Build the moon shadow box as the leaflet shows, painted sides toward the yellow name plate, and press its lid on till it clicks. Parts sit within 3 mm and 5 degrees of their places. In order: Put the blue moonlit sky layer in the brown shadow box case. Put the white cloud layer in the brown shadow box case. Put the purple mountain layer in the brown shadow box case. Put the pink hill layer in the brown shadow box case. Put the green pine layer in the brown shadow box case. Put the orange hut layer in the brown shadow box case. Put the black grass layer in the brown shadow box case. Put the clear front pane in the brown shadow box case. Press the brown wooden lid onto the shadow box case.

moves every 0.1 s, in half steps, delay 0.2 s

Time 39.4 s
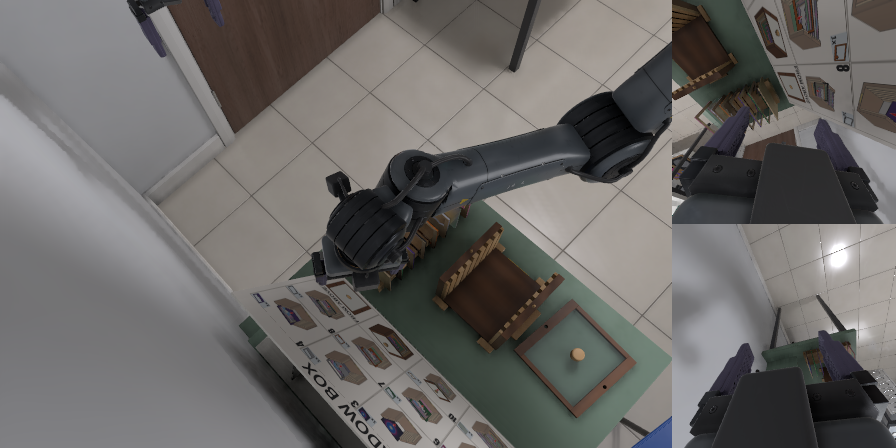C568 R418672403500599487583507555094e445599478 L481696310489599508402490485094e566666342

hold
hold
hold
hold
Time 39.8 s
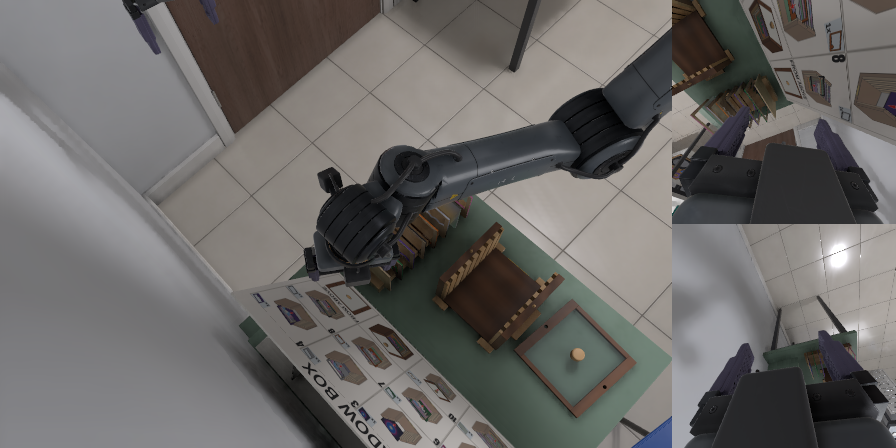C568 R416672404500599487583507555094e442599480 L480696311489599508402490485094e563666344

R506504494501506499500 L516496490496500501500
R513510488501514496495 L534490475493498501500
R520516481504522493500e491490476 L557484459489498503500
R523518475506528492492e489484469 L572478448486498505500
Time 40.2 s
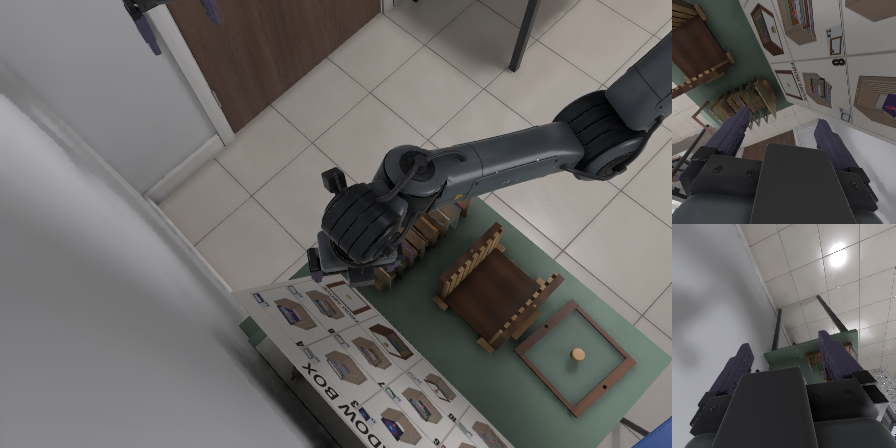C568 R417673403501599488585506552094e442599479 L482695310488599506402489485094e564667344

R525520471506530492500e492490466 L582474441483498505500
R530524471506532492496e491486464 L588474438483498505500
R529522469504534490500e492482463 L586474437483498505500e541504491
R529522469506534489496e492484460 L586474437480496505500e572514483
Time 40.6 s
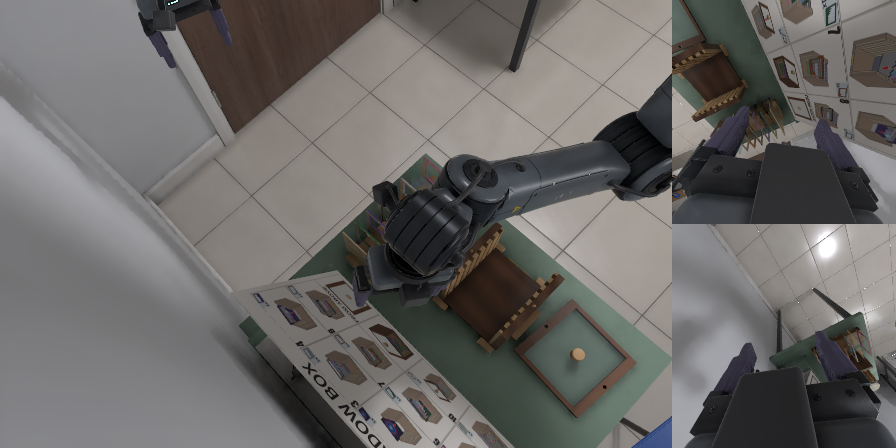C568 R422677397505600491594498533082e440597473 L498690298484599494402484485094e577673338

R529522469507534490500e494484459 L588472438479496507500e580510476
R533524468507534490497e495486460 L592472437481498507500e571506487
R529524469506534489500e495498463 L588472438483498505500e561506500
R527522471504536490496 L585472438482498504500
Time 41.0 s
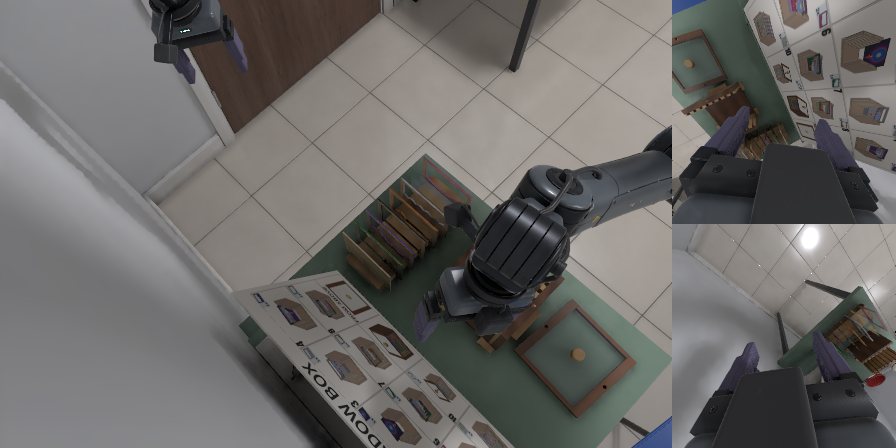C568 R429682390510599494599490507075e438593464 L518684284480596480404477486094e593675335

R530522468506536492500 L582474441482498504500
R530522468507534490496 L577476445483496505500
R530522468506534489500 L557480459487496504500
R529524469506534489497 L537488472493498501500
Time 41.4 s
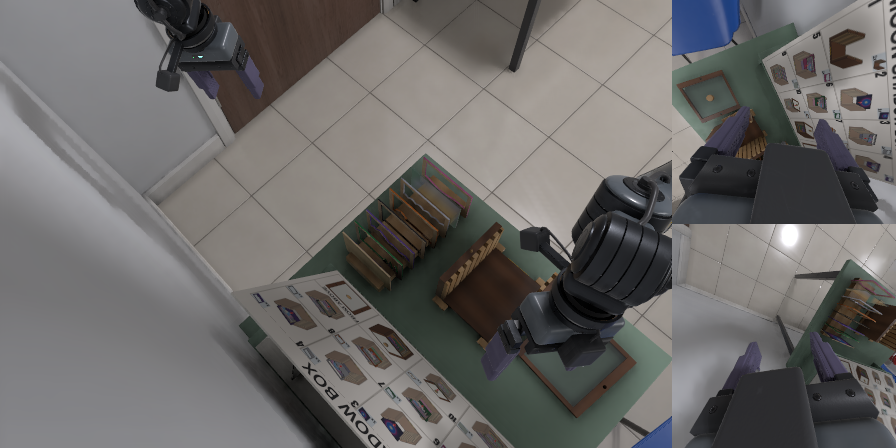C568 R436688384517598495596483479067e438595456 L537678271477591467405471488094e605677337

R528522468506534492500 L519494488
R529522467506534492496 L504498496497500500500
R530522468506534489500
R530522468506534489496
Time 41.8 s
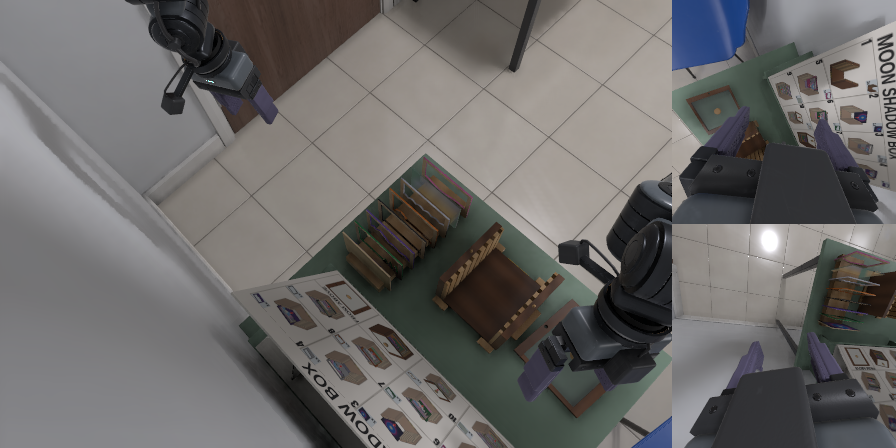C568 R442693377523597495586477453060e438600449 L544675266476589462406469488094e608677339

R529522467506534492500 L500500500
R530522468506534492496
R530524468506534489500
R528522468506534489497
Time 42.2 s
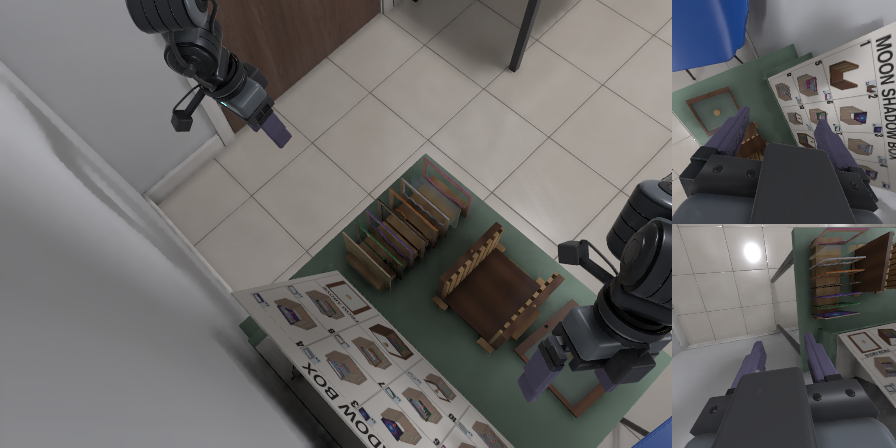C568 R449698369529595493568474432052e439605443 L544675266476589461406469488094e608677339

R529522467506534492500
R529522467506534492496
R529522467504534490500
R528522468504534490496
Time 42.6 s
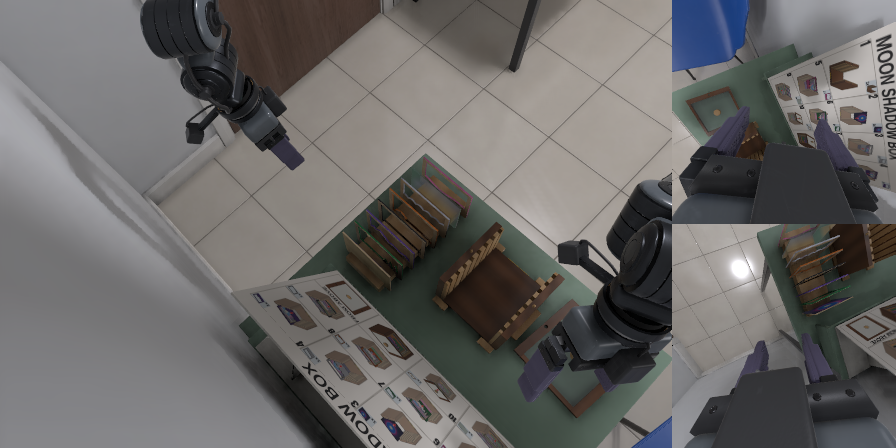C568 R456703362534594489546474415045e440611439 L544675266476589461406469488094e608677339

R529522467507534490500
R530522465507534490497
R529524467504534490500e509522486
R528524468504536490496
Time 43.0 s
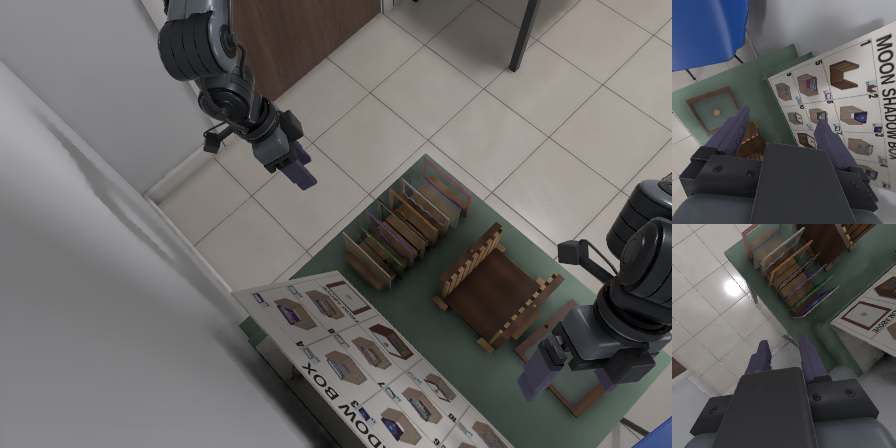C568 R462708355537591484520476405038e442617435 L544675266476589461406469488094e608677339

R526522467507536490500
R528522465507534490496
R529522467504534490500
R528522468504534490497
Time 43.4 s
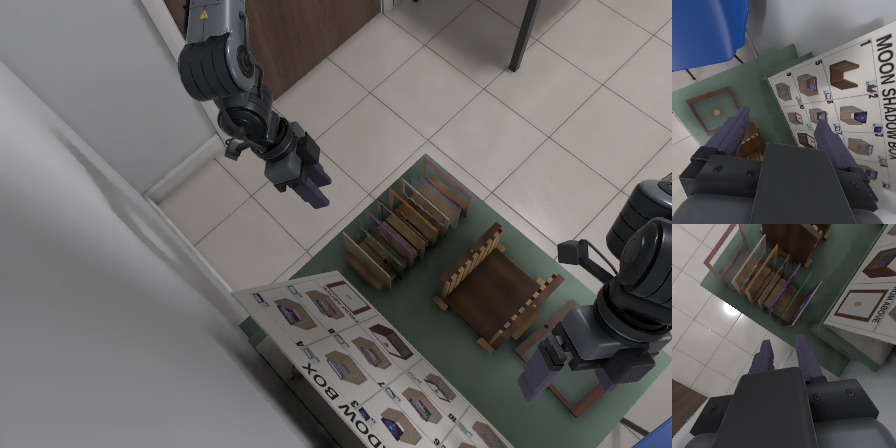C568 R468713347539589478491480402030e445623432 L544675266476589461406469488094e608677339

R528522468507534490500
R528522465506534492496
R528522465504534490500
R526522467504534490496
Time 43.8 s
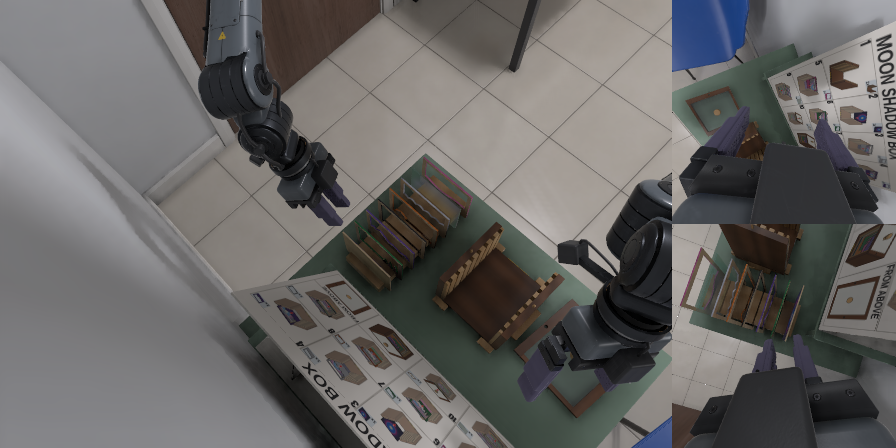C568 R475718340539588472465486407023e449630429 L544675266476589461406469488094e608677339

R526522467507534490500
R528522465507534490497
R525526471504534490500
R519528476503532492500
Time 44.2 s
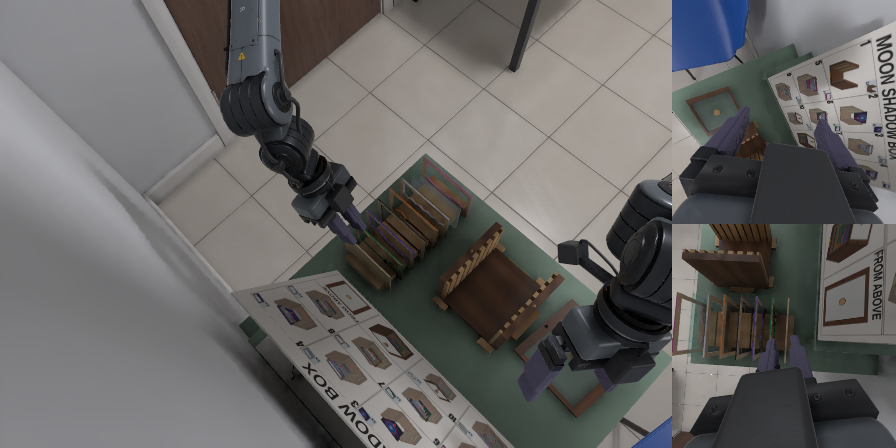C568 R481723332538586466441494420016e453636426 L544675266476589461406469488094e608677339

R513538485503520494500
R510546487
R506544494
R501534499
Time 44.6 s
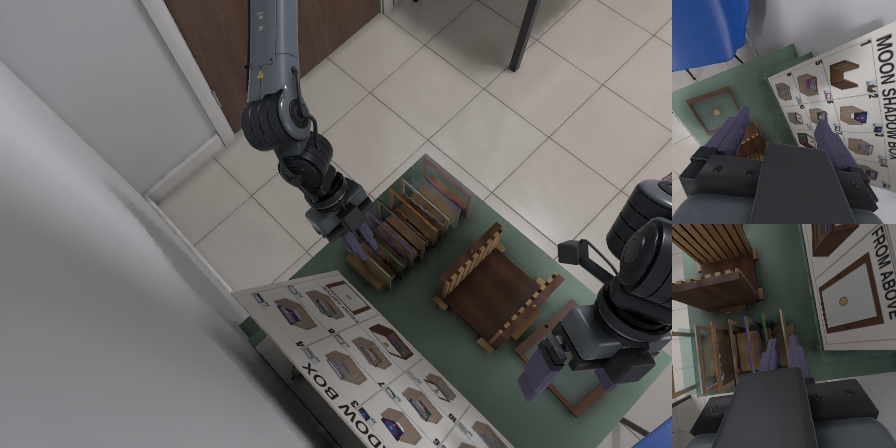C568 R485730328536585462427500432016e458643424 L544675266476589461406469488094e608677339

R499520501
hold
hold
hold
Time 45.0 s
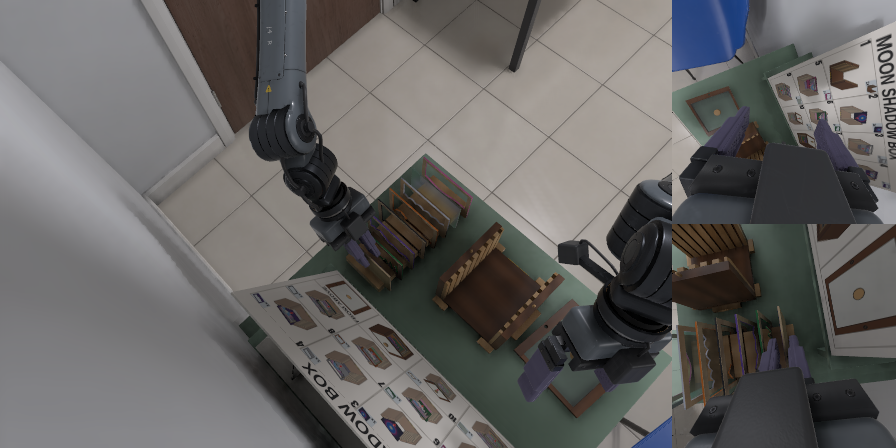C568 R485737327536585462427500432016e462646421 L544675266476589461406469488094e608677339

R499500501500500500484
hold
hold
hold
hold
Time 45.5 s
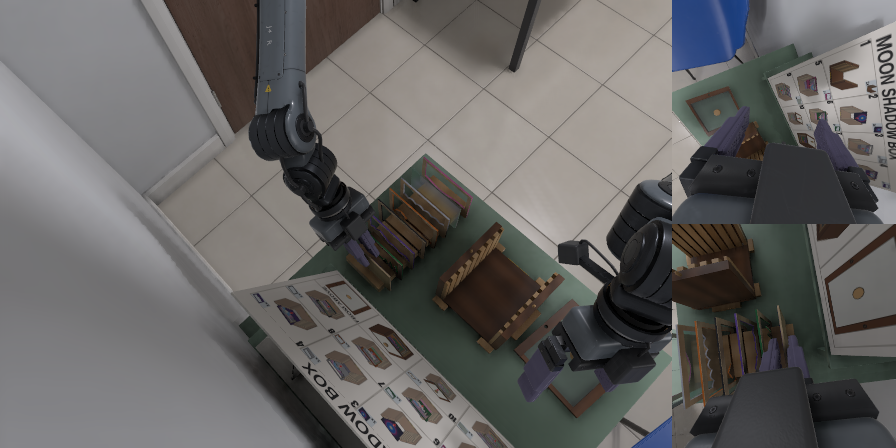C568 R485737327536585462427500432007e462646421 L544675266476589461406469488094e608677339

hold
R500490500
R500472500
R500446500
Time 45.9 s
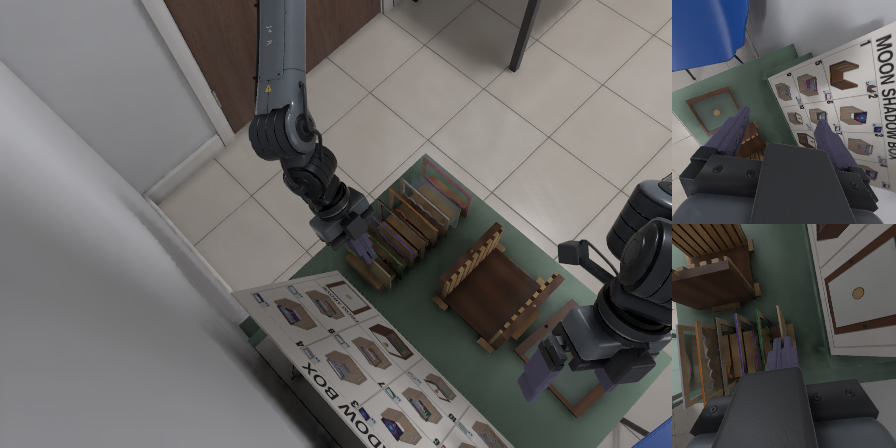C568 R485736327536585462427500432002e462646421 L544675266476589461406469488094e608677339

R501420499
R504402496e467460512
R511396492
R534414481
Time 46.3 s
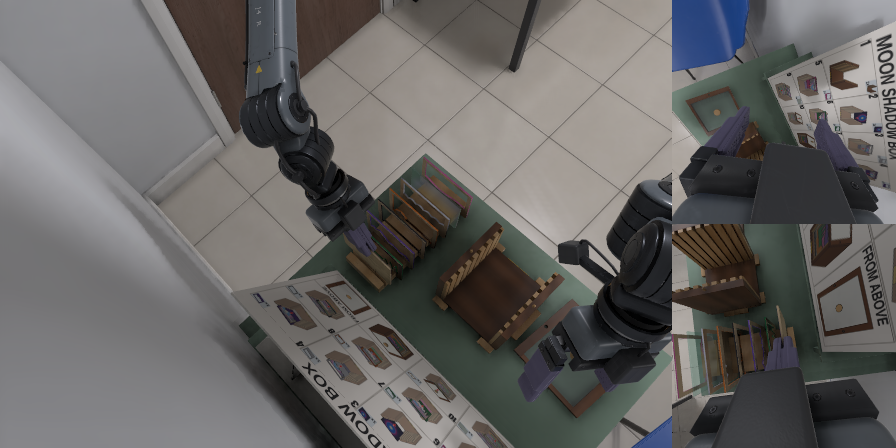C568 R485722327535585461427500432002e457642424 L544675266476589461406469488094e608677339

R566446465
R589474451
R596490447
R596498447
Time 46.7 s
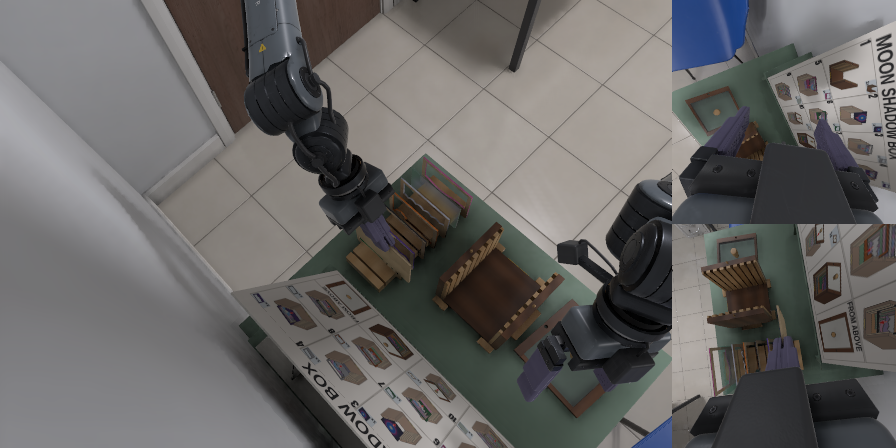C568 R496706322536585462427500432002e455636421 L544675266476589461406469488094e608677339

R596502447
R593500450
R587500452
R570504460e546498453
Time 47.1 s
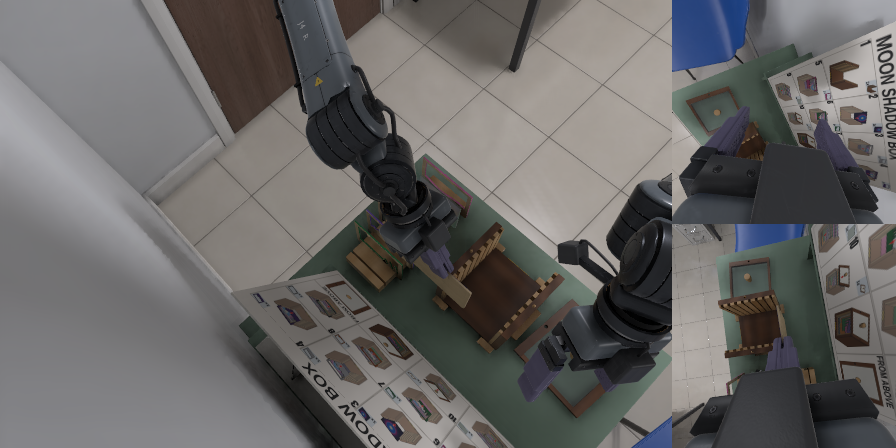C568 R517706310536585462427500432002e465639407 L544675266476589461406469488094e608677339

R546514475500502500500e532500470
R520516489
hold
hold
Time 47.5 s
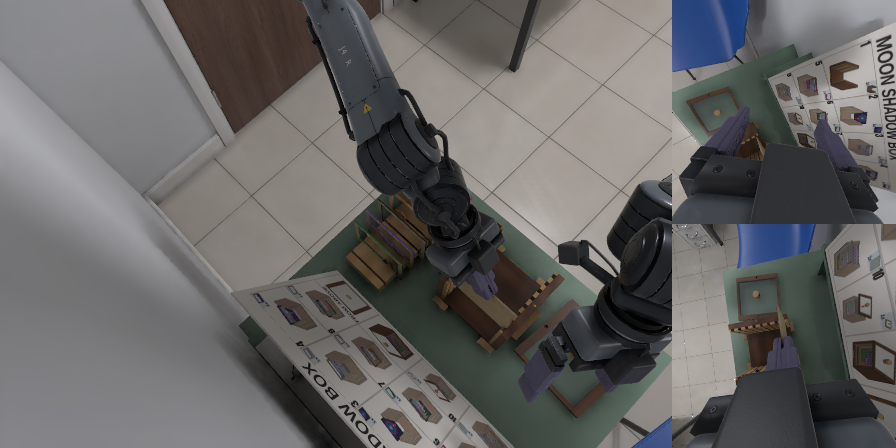C568 R530708303536585462426500432002e475639397 L544675266476589461406469488094e608677339

hold
hold
R500512500
R499524501
R499532501
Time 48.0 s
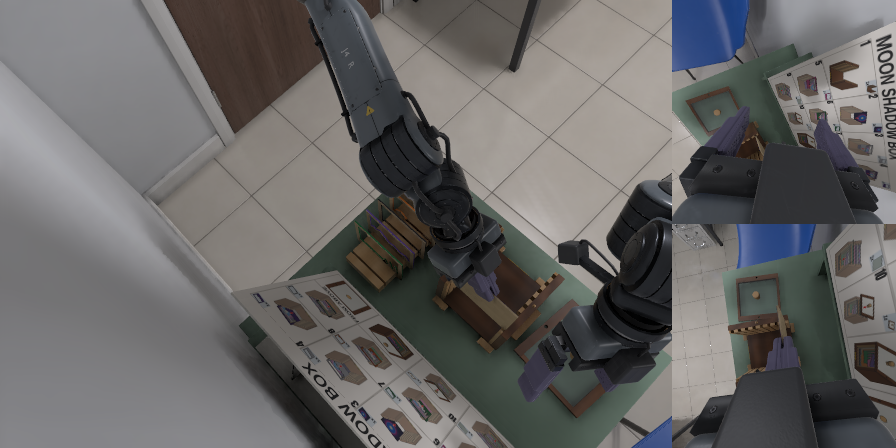C568 R531709302536585461426500432002e476639396 L544675266476589461406469488094e608677339

R500540500
R500558500
R500574500
R500576500
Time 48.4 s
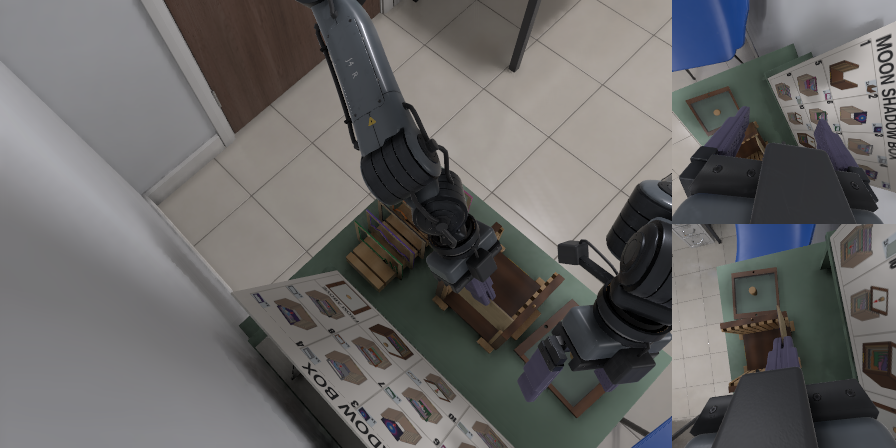C568 R530717302536585462427500432002e478642397 L544675266476589461406469488094e608677339

R500568500
R497550500
R500530500
R500514500 L500500500
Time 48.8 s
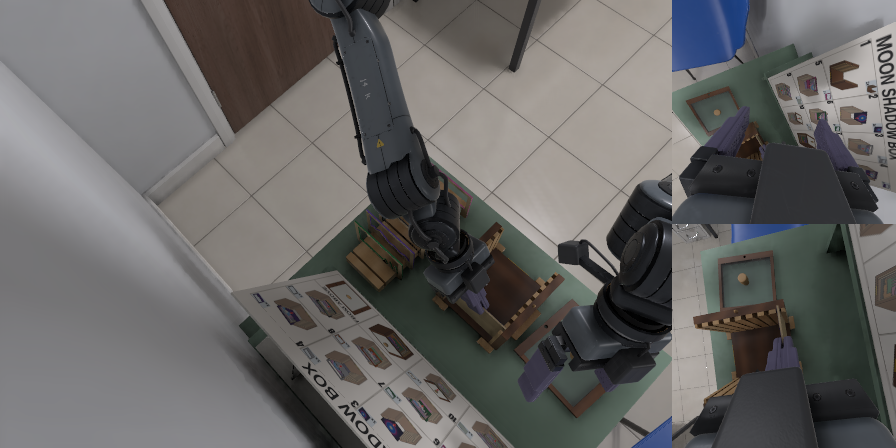C568 R530733303536585462427501432002e485647396 L544675266476589461406469488094e608677339

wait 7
R500500500500500500514
R500500500500500500507
hold
hold
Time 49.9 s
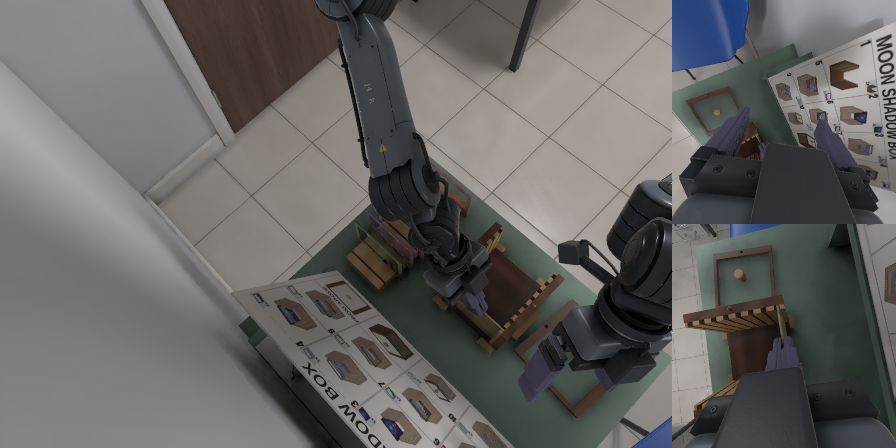C568 R530736303536585462426500432002e487648396 L544675266476589461406469488094e608677339

hold
hold
R501492499
R500476500
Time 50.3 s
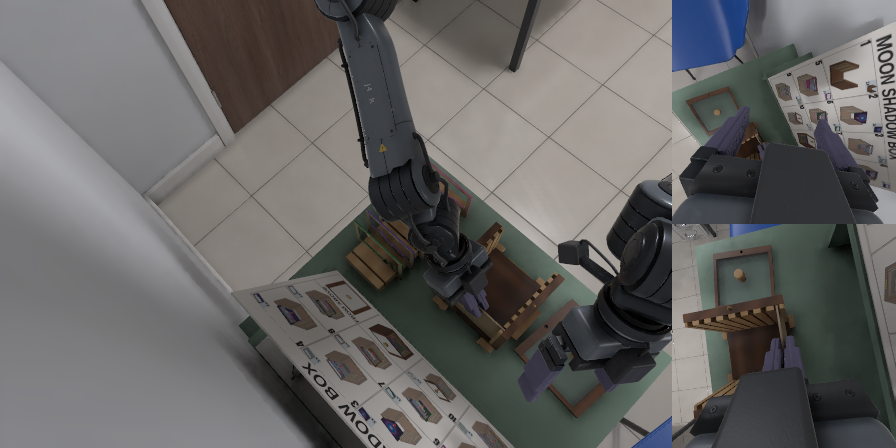C568 R530736303536585462426500432008e487648396 L544675266476589461406469488094e608677339

R494462514501500501500
R484458541
R476468565501500501505e434498555
R469488586501500501500
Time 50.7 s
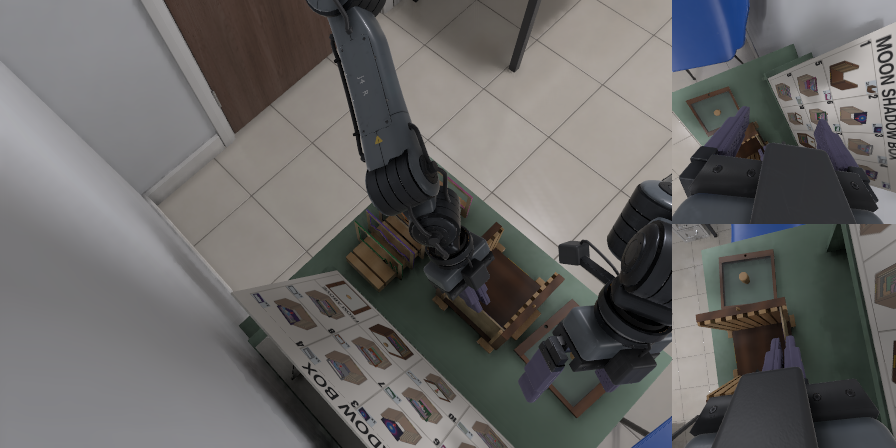C568 R530729305535585462426500432008e483647398 L544675266476589461406469488094e608677339

R467500596501500501504
R467502598503500500500
R467500596503500500500
R467502596
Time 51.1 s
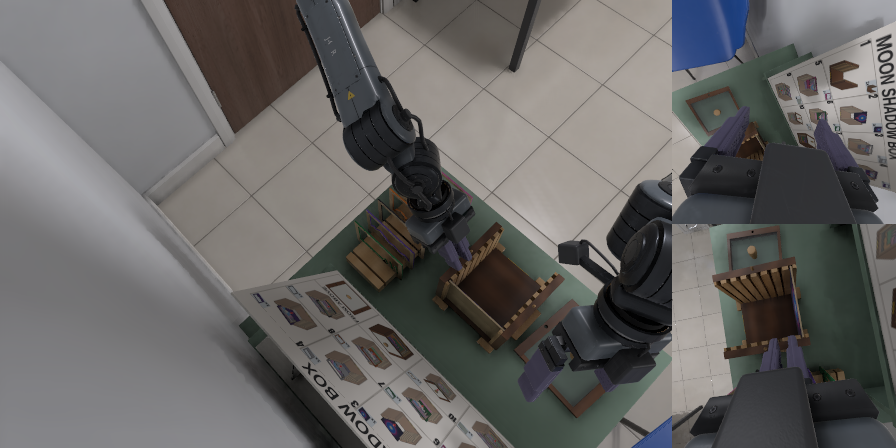C568 R523727324534586462426499433013e469648413 L544675266476589462406469488094e608677339

R467506596501500501504e460492583
R468510591
R475520569501498501500
R488538539
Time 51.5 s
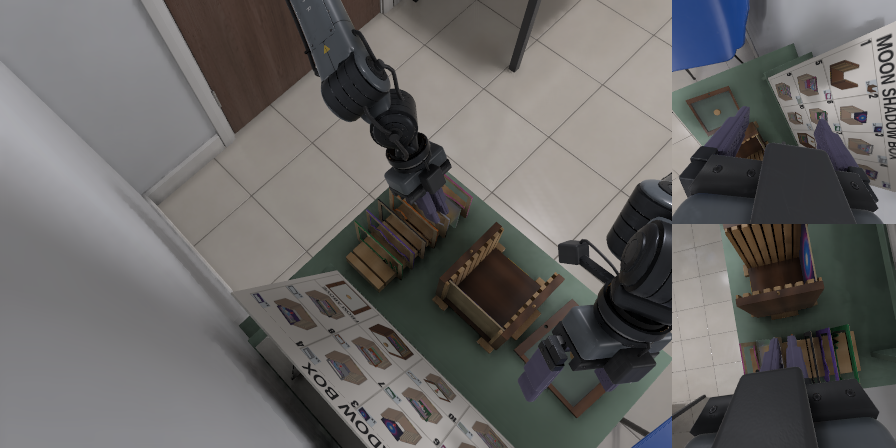C568 R515727345533587463426499433012e459648432 L544675266476589462406469488094e608677339

R496544513
R500538503
R500524500
R500512500
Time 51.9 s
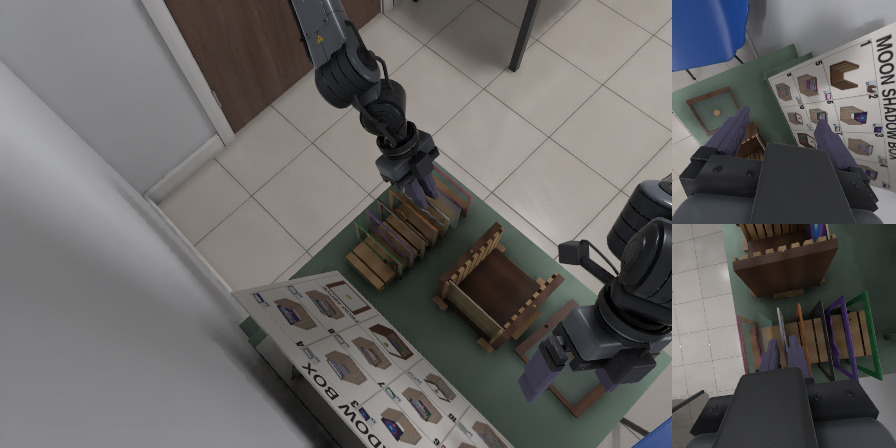C568 R512735352533587464427500432016e458649441 L544675266476589461406469488094e608677339

hold
R500500500
hold
R500500500500502500484
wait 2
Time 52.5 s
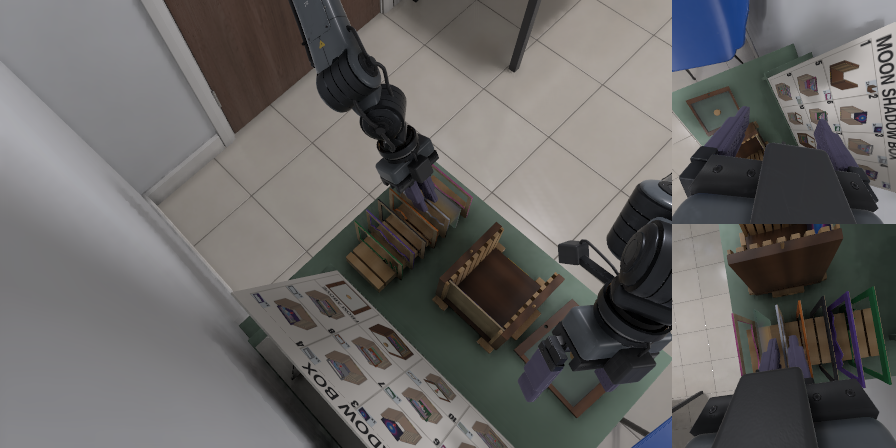C568 R512737353533587464427500432016e459650441 L544675266476589461406469488094e608677339

hold
hold
hold
R500488500
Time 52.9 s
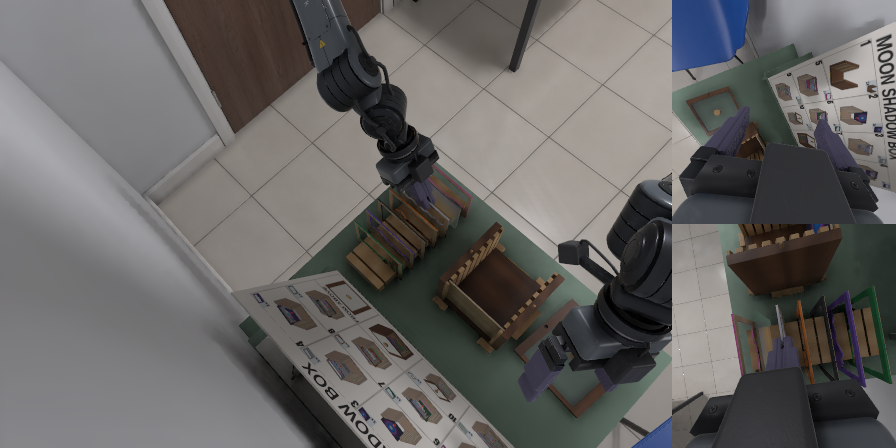C568 R512737352532587464426500433002e459650441 L544675266476589461406469488094e608677339

R500470500
R499446499
R497422500
R500404494e472460488
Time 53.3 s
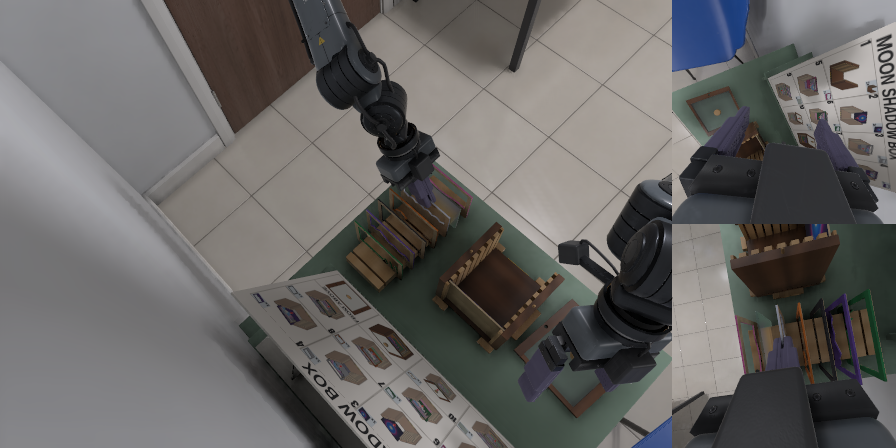C568 R513734352532587464426500433002e458649442 L544675266476589461406469488094e608677339

R506400486
R516414465
R531446434501498499500
R543472409
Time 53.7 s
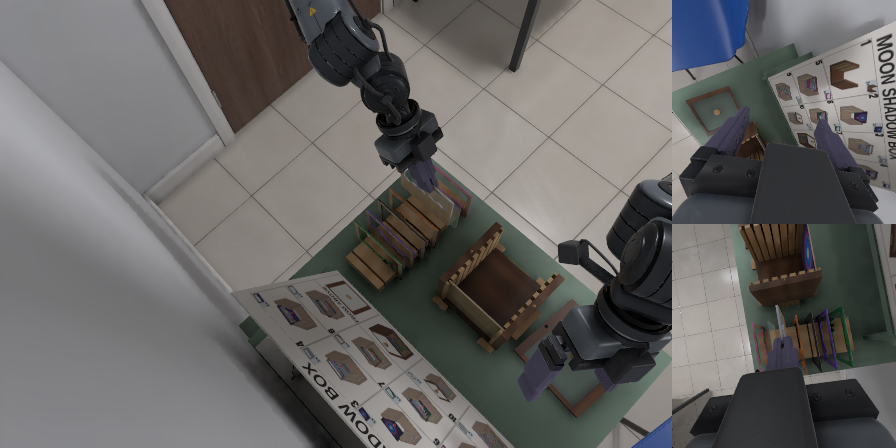C568 R513714351532587463426499433002e452642440 L544675266476589461406469488094e608677339

R546488400
R543498400
R543500400
R543498403e556486411
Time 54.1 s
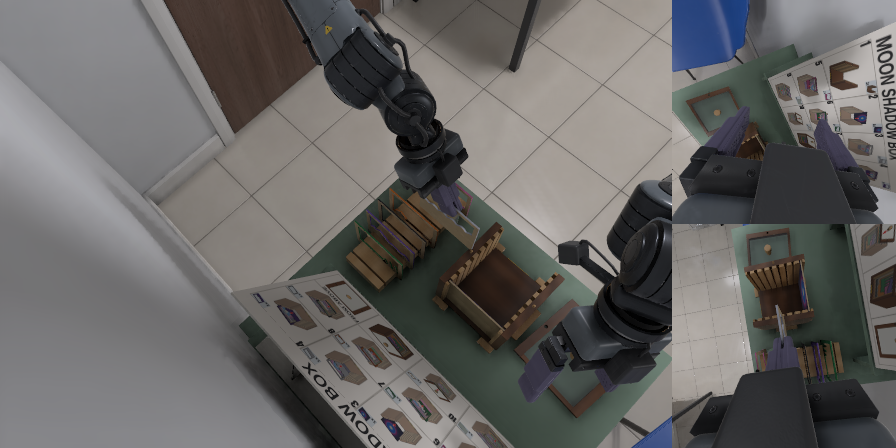C568 R521707333533587465427500432002e458641420 L544675266476589461406469488094e608677339

R541498407e558482416
R533506427e552488436
R521516455
R507516479
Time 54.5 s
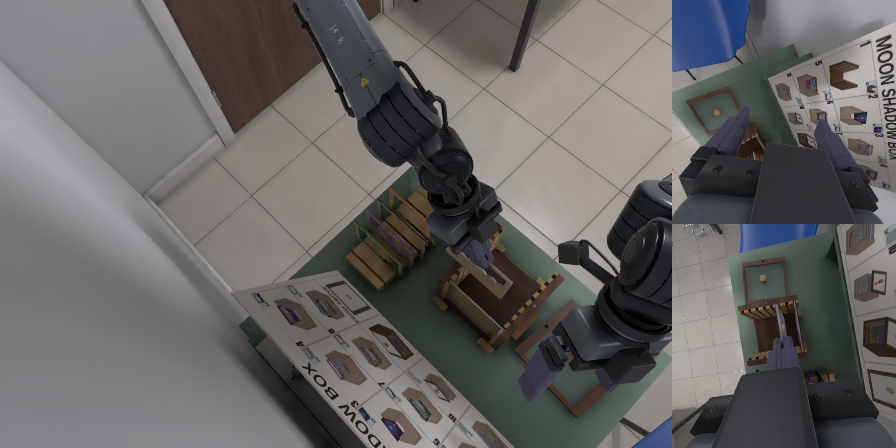C568 R531707312533587465427500432002e471638400 L544675266476589461406469488094e608677339

hold
hold
hold
R500512500
